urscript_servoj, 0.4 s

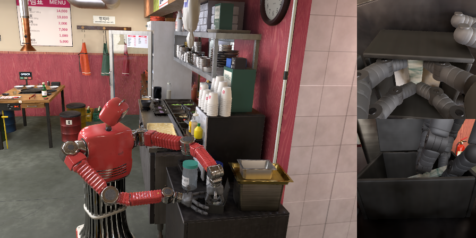R joints 62 -18 -71 57 -29 -21 159, 636 359 27, 67 73 -12, 74 -67 0, 126, tips 18 -82 142, 18 82 142, -18 82 142, -18 -82 142. L joints 108 29 -104 48 -89 97 -115, 684 372 47, -17 23 -96, -68 -73 -5, 14, tips 18 13 146, 18 -17 146, -18 -6 145, -18 6 146. Torso joints 226. Camera 1769 -745 983, -76 59 -28, 60 80 3
servoj([1.0755, -0.3075, -1.2417, 0.9914, -0.5017, -0.3628, 2.7822]) # right
rq_move(0) # right
set_thumb([0.018, -0.082, 0.142]) # right
set_index([0.018, 0.082, 0.142]) # right
set_middle([-0.018, 0.082, 0.142]) # right
set_ring([-0.018, -0.082, 0.142]) # right
servoj([1.8827, 0.5091, -1.8122, 0.8372, -1.5534, 1.6968, -2.0027]) # left
rq_move(227) # left
set_thumb([0.018, 0.013, 0.146]) # left
set_index([0.018, -0.017, 0.146]) # left
set_middle([-0.018, -0.006, 0.145]) # left
set_ring([-0.018, 0.006, 0.146]) # left
set_torso([0.226])

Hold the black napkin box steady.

servoj([1.0750, -0.3072, -1.2418, 0.9922, -0.5016, -0.3637, 2.7823]) # right
servoj([1.8766, 0.5060, -1.8125, 0.8309, -1.5552, 1.6907, -2.0048]) # left
rq_move(254) # left
set_thumb([0.018, 0.012, 0.146]) # left
set_index([0.018, -0.016, 0.146]) # left
set_middle([-0.018, -0.005, 0.146]) # left
set_ring([-0.018, 0.005, 0.146]) # left
